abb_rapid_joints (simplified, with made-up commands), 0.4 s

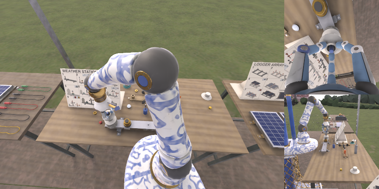R joints -18 20 22 112 -9 50 -66, 391 247 172, 0 1 -100, -36 93 1, 29, tips 0 -24 146, 19 11 146, -19 11 146. Torso joints 586. Base. Head -14 50. Camera 14 132 755, 62 -16 -77, -25 -97 0
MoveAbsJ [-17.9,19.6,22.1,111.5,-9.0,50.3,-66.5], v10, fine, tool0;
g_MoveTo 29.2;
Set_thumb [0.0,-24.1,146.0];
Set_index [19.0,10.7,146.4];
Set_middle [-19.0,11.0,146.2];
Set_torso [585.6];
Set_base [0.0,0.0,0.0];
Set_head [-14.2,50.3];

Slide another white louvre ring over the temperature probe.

MoveAbsJ [-19.0,23.3,21.1,113.9,-11.2,44.5,-64.5], v100, fine, tool0;
g_MoveTo 14.5;
Set_thumb [0.0,-11.1,141.1];
Set_index [0.9,-0.3,136.4];
Set_middle [-1.1,1.8,137.2];
Set_base [0.2,0.1,0.0];
Set_head [-14.1,50.3];
